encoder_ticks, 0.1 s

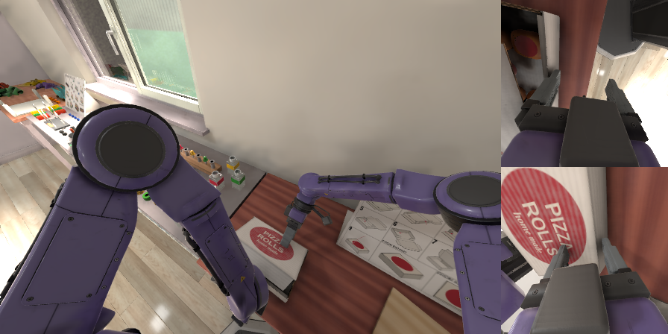R joints 111 23 41 91 -5 -77 -10, 417 -93 70, -52 27 -81, 71 -38 -59, 65. L joints 135 -10 49 138 -86 -33 26, 231 19 42, 8 -4 -100, -88 47 -9, 88. Torso joints 785. Base. Camera 133 9 667, 73 9 -68, 12 -99 0
3310,2312,2514,3085,1988,1168,1933,65,3587,1929,2609,3615,1071,1677,2348,88,785,0,0,2048

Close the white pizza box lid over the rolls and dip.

3361,2299,2491,3154,1906,1267,1952,65,3594,1945,2618,3625,1113,1672,2312,80,785,0,0,2048
